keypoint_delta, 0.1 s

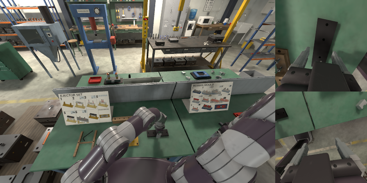R 491 602 224, 0 100 0, 100 0 2, 94. L 163 828 368, 0 100 0, 5 0 -100, 76. Base. Camera 860, 0 69 72, 100 0 0

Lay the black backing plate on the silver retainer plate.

R500500500 L500516500500499501500499501 B500500500
